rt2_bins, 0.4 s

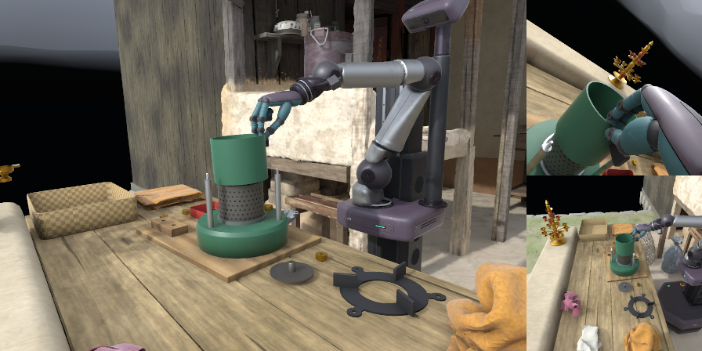R 546 2 277, 39 -14 -91, 86 -30 41, 0, tips 15 44 123, 24 55 125, 7 55 125, -10 43 56, -22 42 51. Base. Camera 1136 675 347, -64 -74 -19, -75 66 -4

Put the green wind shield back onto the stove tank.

0 127 128 108 124 123 128 255 128 128 128 128 128 128 128 128 128 128 128 128 128 128 128 128 128 128
